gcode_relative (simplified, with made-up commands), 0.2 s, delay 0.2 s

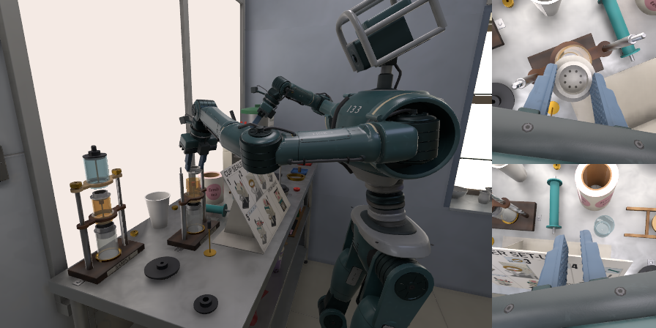R 421 -326 365, 57 0 -82, 1 -100 1, 16. L 592 -48 269, 28 -32 -90, -75 -66 1, 39. Base. Camera 340 811 508, 9 -96 -26, -100 -9 0

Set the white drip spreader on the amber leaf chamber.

T2 G91 G1 X0.0 Y0.0 Z0.0 A0.0 B0.0 C0.0 S33.9
